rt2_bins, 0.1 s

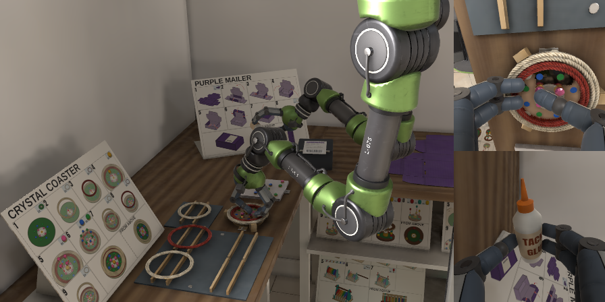R 578 -382 932, 90 38 -21, 18 12 98, 26, tips 0 -22 145, 12 21 146, -12 22 146. L 456 -3 810, -10 0 -99, 99 -6 -10, 11, tips 0 14 128, 12 -14 131, -12 -14 130. Base. Camera -30 1235 1546, 38 -84 -38, -92 -39 -5

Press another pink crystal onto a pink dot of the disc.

0 128 128 128 128 128 128 232 128 128 128 128 128 128 128 128 128 129 119 132 128 127 128 227 128 128 128 128 128 128 128 128 128 128 128 128
